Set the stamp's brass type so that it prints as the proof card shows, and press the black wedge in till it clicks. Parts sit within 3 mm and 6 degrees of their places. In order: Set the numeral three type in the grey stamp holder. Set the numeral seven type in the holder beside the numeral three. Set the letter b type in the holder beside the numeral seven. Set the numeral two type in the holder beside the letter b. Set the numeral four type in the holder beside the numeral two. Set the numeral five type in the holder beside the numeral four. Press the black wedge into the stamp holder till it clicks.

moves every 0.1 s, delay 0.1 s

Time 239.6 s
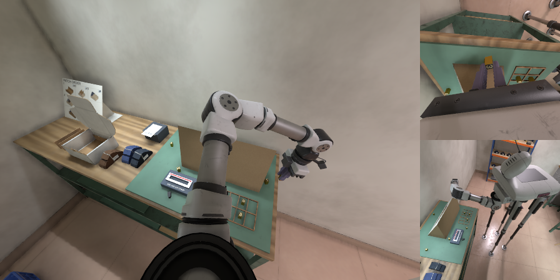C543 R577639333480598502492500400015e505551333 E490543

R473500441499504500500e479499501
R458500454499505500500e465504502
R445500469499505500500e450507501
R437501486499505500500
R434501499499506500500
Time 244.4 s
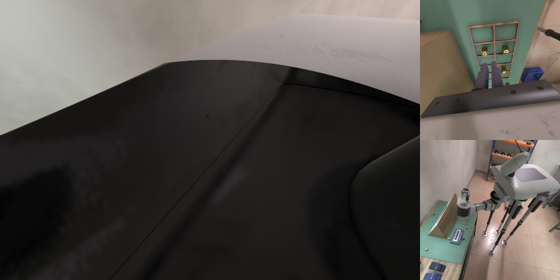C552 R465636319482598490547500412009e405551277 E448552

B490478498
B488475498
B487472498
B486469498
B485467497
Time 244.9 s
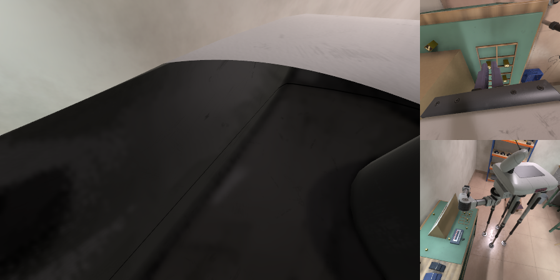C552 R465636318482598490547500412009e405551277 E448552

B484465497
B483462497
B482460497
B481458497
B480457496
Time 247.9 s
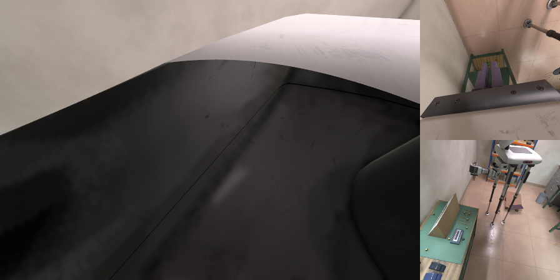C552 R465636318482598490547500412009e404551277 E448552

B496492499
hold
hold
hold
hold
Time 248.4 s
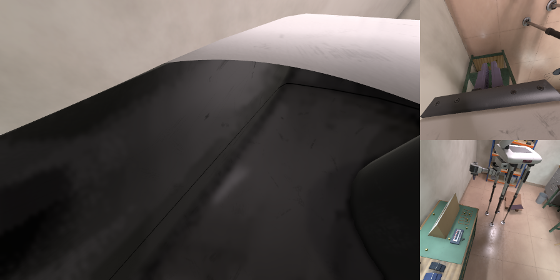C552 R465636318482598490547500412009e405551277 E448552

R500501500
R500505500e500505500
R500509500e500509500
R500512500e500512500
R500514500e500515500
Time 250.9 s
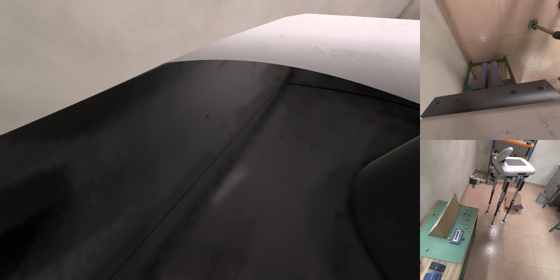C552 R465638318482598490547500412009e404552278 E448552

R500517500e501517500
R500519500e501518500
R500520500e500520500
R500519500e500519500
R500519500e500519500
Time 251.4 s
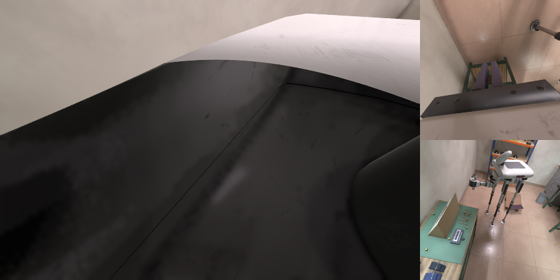C552 R465638318482598490547500412009e404552278 E448552

R500520500e500520500
R500521500e500521500
R500521500e500521500
R500520500e500521500
R500520500e500520500
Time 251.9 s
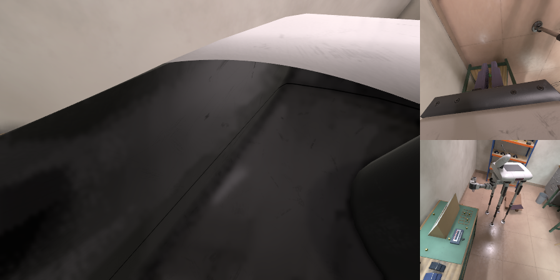C552 R465638318482598490547500412009e404552278 E448552

R500520500e500520500
R500520500e500520500
R500519500e500519500
R500519500e500519500
R500518500e500519500
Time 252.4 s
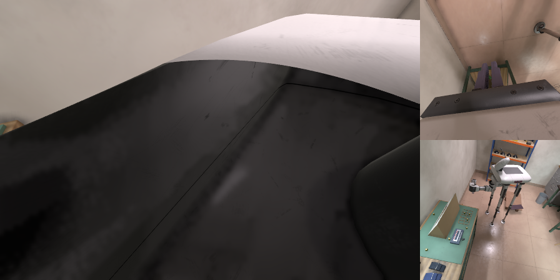C552 R465638319482598490547500412009e404552278 E448552

R500518500e500518500
R500517500e500517500
R500517500e501517500
R500519500e500520500
R500520500e500520500
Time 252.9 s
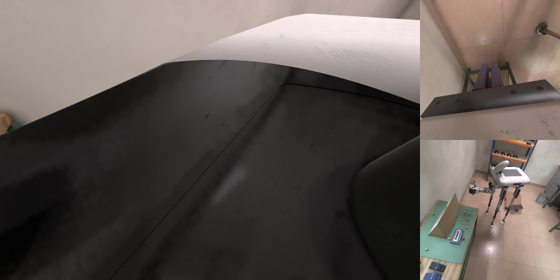C552 R465638319482598490547500412009e404552278 E448552

R500520500e500519500
R501520500e501519500
R500522500e500522500
R500521500e500522500
R500519500e500520499
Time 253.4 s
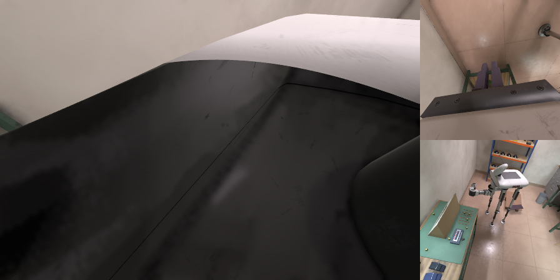C552 R465638318482598490547500412009e404552278 E448552

R500516500e500519498
R500513500e500516498
R500510500e500511499
R500507500e500506500
hold
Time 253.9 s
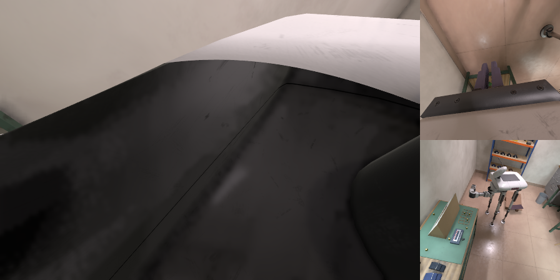C552 R465636318482598490547500412009e405551277 E448552

hold
hold
R500502500
R500506500e500506500
R500512500e500512500
R500518500e500519500
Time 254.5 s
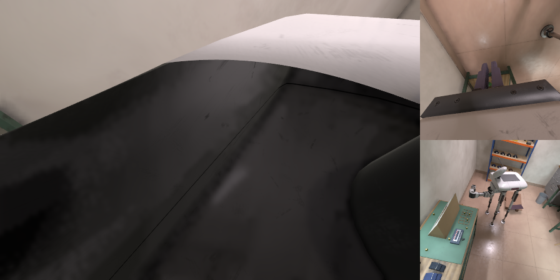C552 R465637318482598490547500412009e404552277 E448552

R500522500e500522501
R500526500e500524502
R500525500e500522501
R500524500e500522501
R500521500e500521500
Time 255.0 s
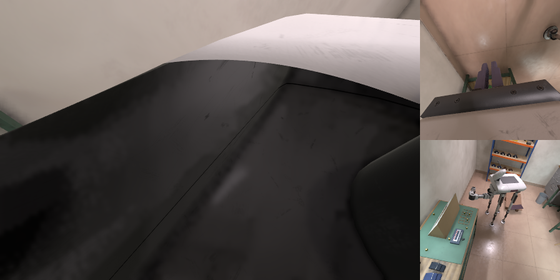C552 R465638319482598490547500412009e404553278 E448552

R500521500e500521500
R500520500e500521500
R500520500e500520500
R500519500e500520500
R500519500e500519500
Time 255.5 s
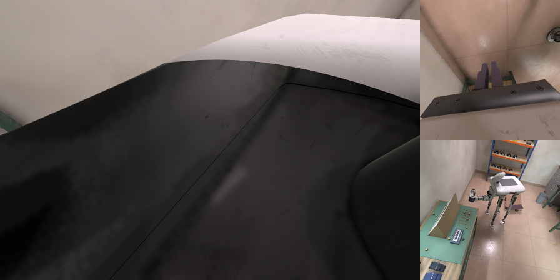C552 R465638319482598490547500412009e404553278 E448552

R500518500e500519500
R500518500e500518500
R500518500e500518500
R500518500e500518500
R500518500e500518500
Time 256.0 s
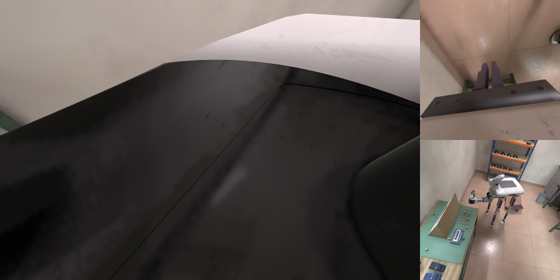C552 R465638319482598490547500412009e404553278 E448552

R500518500e500518500
R500518500e500518500
R500518500e500518500
R500518500e500518500
R500515500e500516499
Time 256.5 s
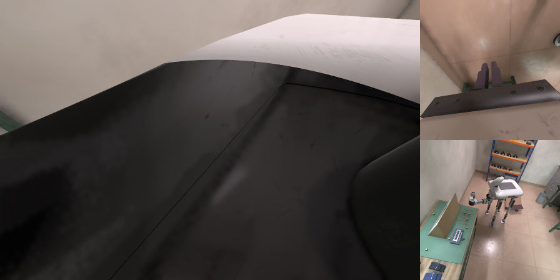C552 R465638319482598490547500412009e404553278 E448552

R500510500e501513498
hold
hold
hold
hold
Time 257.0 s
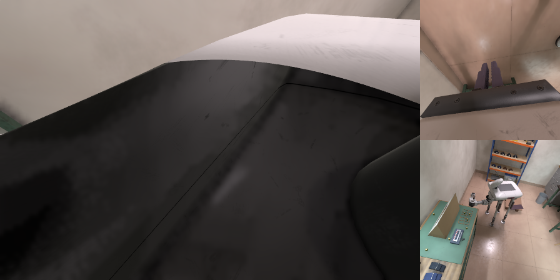C552 R465636319482598490547500412009e405551277 E448552

hold
R500499500
R500493500e500493500
R500484500e500484500
R500477500e500477500
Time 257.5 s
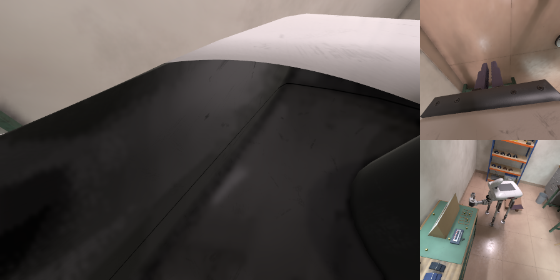C552 R465636319482598490547500412009e405551277 E448552

R500475500e500476499
R500476500e500477499
R500481500e500480501
R500489500e500487502
hold
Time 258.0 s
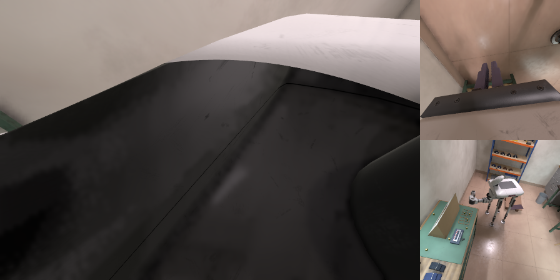C552 R465636319482598490547500412009e404551277 E448552

hold
hold
hold
R501504504501500500522
R502510509502499499500
R503519518504497498500
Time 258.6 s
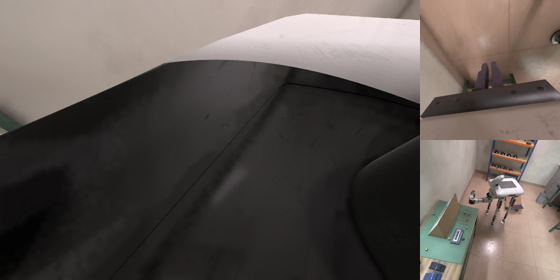C552 R465637320482598491547501412009e405552278 E448552

R505527527506496496500
R507535535509494494500
R508539540511493493500
R508540541513492492500
R508539541514491491500
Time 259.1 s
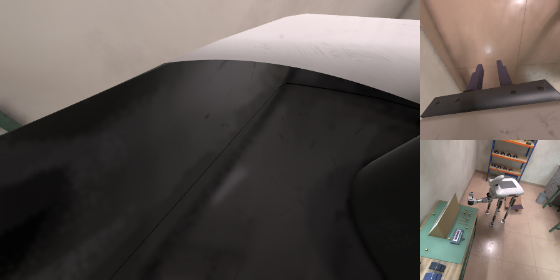C552 R468653336491600503556507417031e405566285 E448552

R508538540514491489500
R508537539514491489500
R508536538514491488500
R508535538514490488500
R508535538513490487500
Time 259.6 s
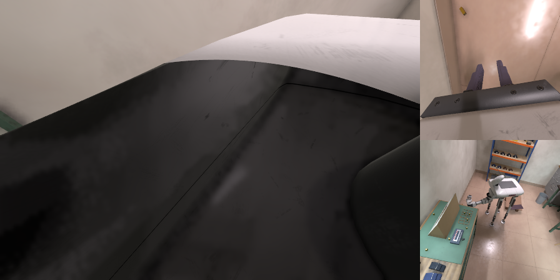C552 R472672356508596526570513430031e405587284 E448552

R508536538513491487500
R508537538512492487500
R509537538512492487500
R510539538511492487500
R510541538511492487500
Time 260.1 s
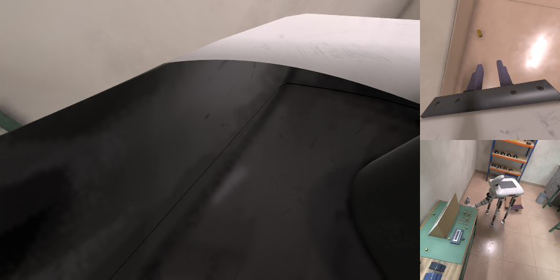C552 R477690375523586546582509444031e411612282 E448552

R511544537510493487500
R512547534509495489500
R511545528506497493500
R509539521503498496500
R506527515e521509516
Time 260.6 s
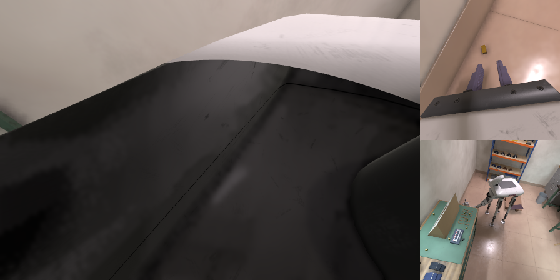C552 R482713391532574559588500452031e426629288 E448552

R503516509e513504512
R501507505e506501506
R501504502e503501502
Re502501501
hold
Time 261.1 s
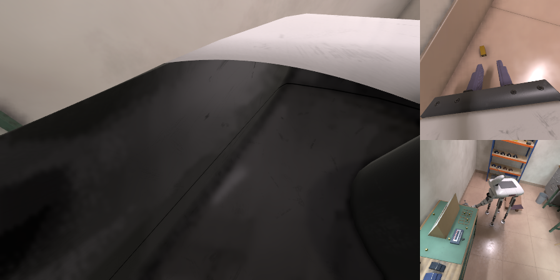C552 R484720395533573560588500453031e430630291 E448552

hold
hold
hold
R498507516500498500500
R498514529500496500500
R501517530
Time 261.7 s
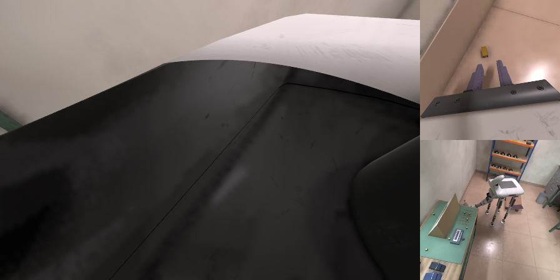C552 R483722401531573561589499455031e435629297 E448552

R504516520
R504513514
R504511511501500501500
R502508509
R502507505500500500483
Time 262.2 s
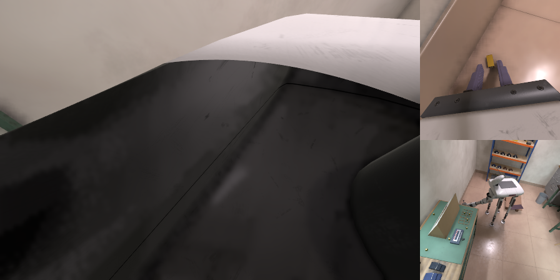C552 R486729408530573561590500456031e447628307 E448552

R501504503
R502503501
hold
R500500501500500500497
hold
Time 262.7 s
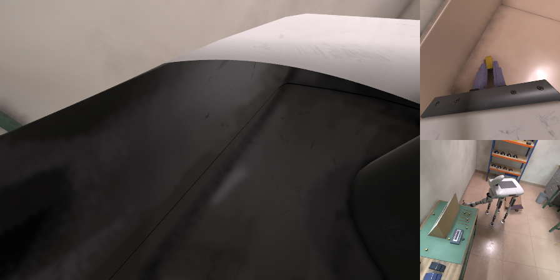C552 R486730409530573561590500456014e449629307 E448552

R500500500500500500493
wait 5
R500500500500500500510
R500500500500500500506
hold
hold
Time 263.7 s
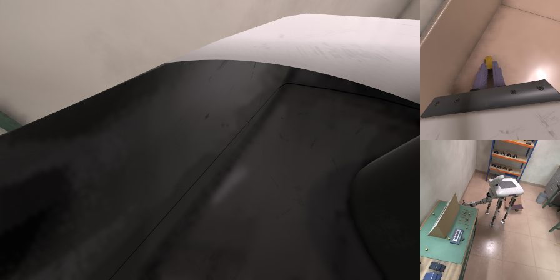C552 R486730409530573561590500456015e449629307 E448552

hold
hold
R500501500
R500502500
R500503500500500500489
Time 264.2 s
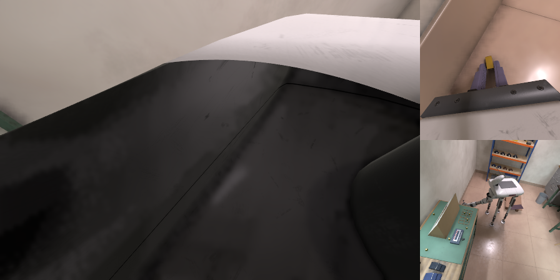C552 R486730409530573561590500456019e449630307 E448552

hold
R500501500
hold
hold
hold
R499493498
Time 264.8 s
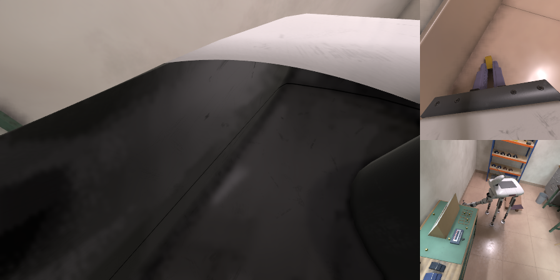C552 R486731409531573561590500456013e450630306 E448552

R499484495
R497472490500502502500e467494484
R497465486500504504500e462501472
R494461486502507508500e463496474
R496464485503511511500e469488483
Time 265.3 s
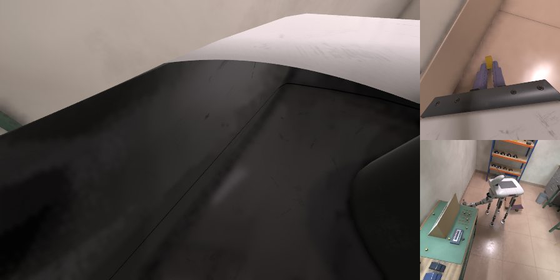C552 R485719405529574560588504453013e435626299 E448552

R496470484504513512500e473483489
R496473484503513512500e477479494
R497476484503513513500e480477497
R497476485503513513500
R497478486502514513500
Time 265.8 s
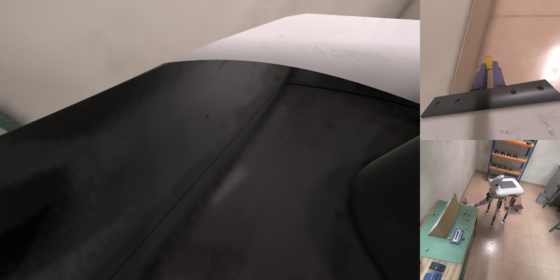C552 R483704397526577559572525436013e423617295 E448552

R497479486502514512500
R498480486502514512500
R497481486502514513500
R496480488502514513500
R497481488502514512500
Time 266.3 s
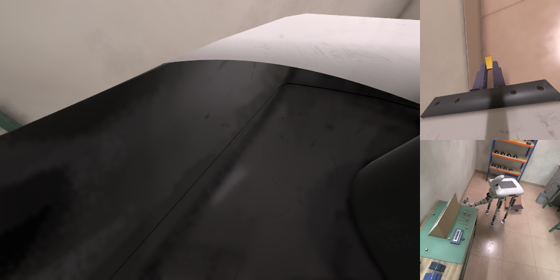C552 R481693389522580557547542422013e417603296 E448552

R497481488502514512500
R497482488501514512500
R497482488501514512500
R498482488501514512500e500466508
R497482488501514512500e501465507
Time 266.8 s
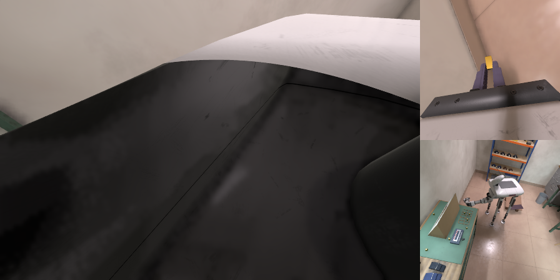C552 R480684383518582554517551416013e414587299 E448552

R497482489501515512500e503463508
R497482489501515512500
R498483488501515512500
R497481489501515512500
R498483488500515511500
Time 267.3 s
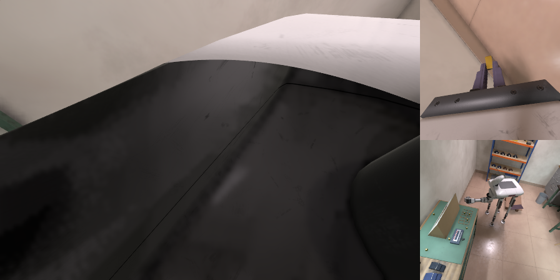C552 R479673377514585552483553417013e416568301 E448552

R498483488500515511500e505470501
R498482488500515511500e503475498
R497483488500515512500e500480495
R497483488500515511500e499483493
R497482488500515511500e498483492
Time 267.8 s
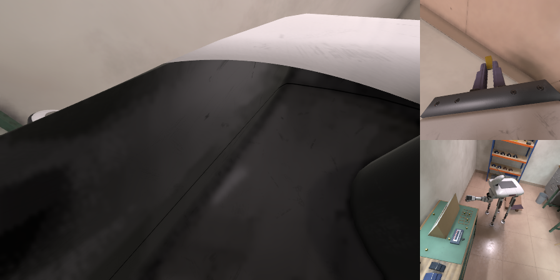C552 R477666370510587549451547426013e417556300 E448552

R498481488500515511500e498483491
R498481487499515511500e499483491
R497481487499515511500e499483490
R497480487499515511500e499483490
R497481487499515510500e499483489
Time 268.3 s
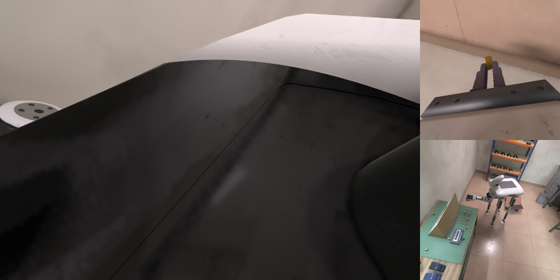C552 R476656364505589546425534443013e416547295 E448552

R498479486499516510500e498483487
R497479485499516510500e498484486
R497478485498516510500e498484485
R497477485498515510500e498484484
R498475483498516510500e495488481
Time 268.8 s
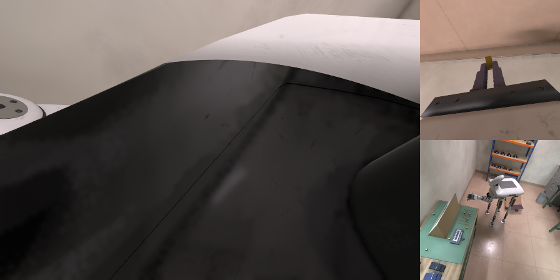C552 R475646356502590543408518466013e415539287 E448552

R497474482498516510500e491492478
R496474483498514509500e491494477
R497476484499512507500e492494478
R498480487499509505500e494496482
R498487491499506503500e496499488
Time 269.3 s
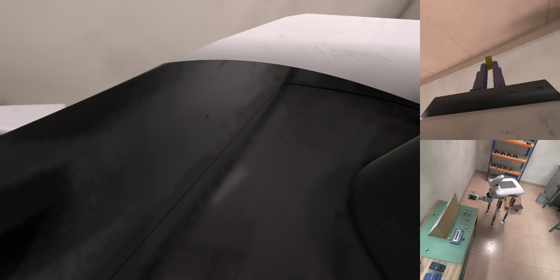C552 R473633348498591541401502489013e411535276 E448552

R499494495e497501493
R500498499500501501500e499501499
R500500500
hold
hold
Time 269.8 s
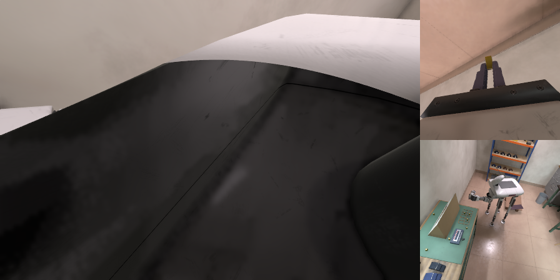C552 R473631346497591540400500493013e410535275 E448552

R500498500
R500495500e500496499
R500492500e500492500
R500489500e499488501
R500486500e500485501
R500482500e500482500
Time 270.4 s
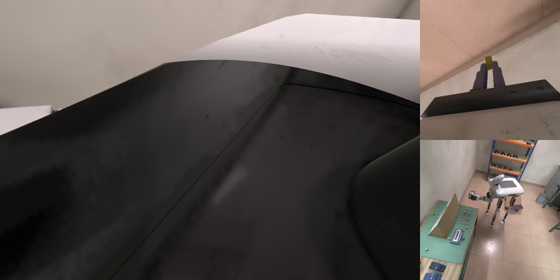C552 R473630346497591540400500493013e410535275 E448552

R500479500e500479499
R500475500e500477498
R500473500e501475497
R500476500e500477498
R500478500e500478499
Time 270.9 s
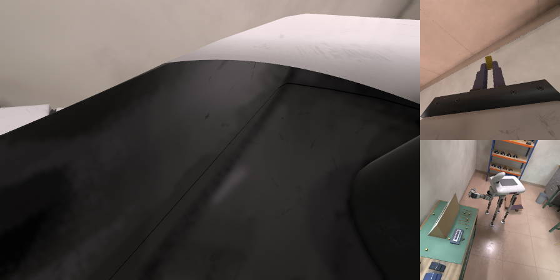C552 R473629346497591540400500493013e410533274 E448552

R500479500e500479500
R500478500e500479500
R500479500e500479500
R500480500e500480500
R500481500e500480500
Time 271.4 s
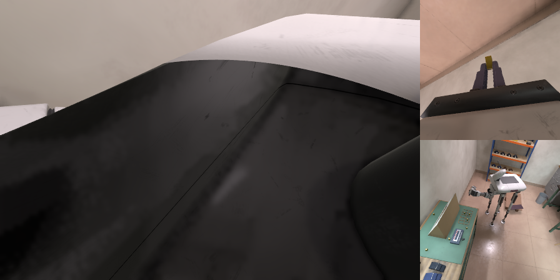C552 R473628346497591540400500493013e410533274 E448552

R500481500e500480500
R500480500e500480500
R500480500e499480500
R500480500e499480501
R500478500e500478500
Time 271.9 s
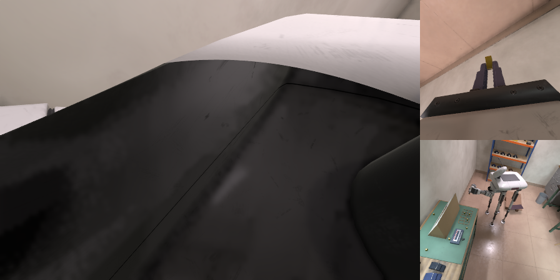C552 R473629346497591540400500493013e410533274 E448552

R500478500e500478500
R500478500e500478500
R500479500e500479500
R500479500e500479500
R500479500e500479500
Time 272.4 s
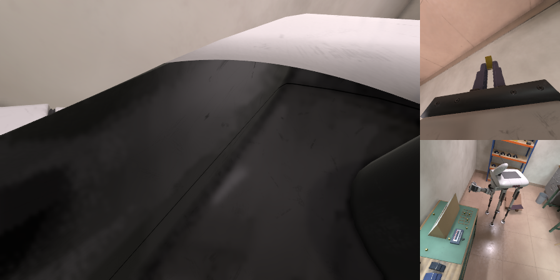C552 R473629346497591540400500493013e410533274 E448552

R500479500e500478500
R500479500e500479500
R500479500e500479500
R500479500e500479500
R500479500e500479500
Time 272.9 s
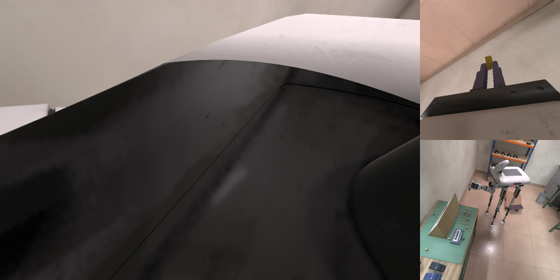C552 R473629346497591540400500493013e410533274 E448552

R500479500e500479500
R500478500e500479499
R500480500e500480500
R500479500e500480500
R500480500e500480501
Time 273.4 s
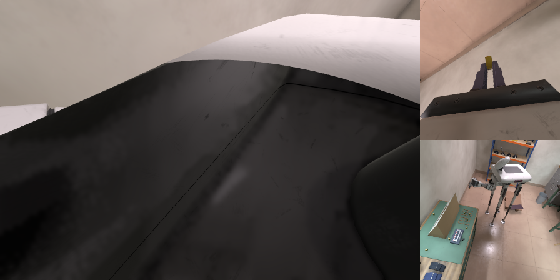C552 R473629346497591540400500493013e410533274 E448552

R500479500e500479500
R500479500e500479500
R500478500e500478500
R500478500e500478500
R500479500e500479500
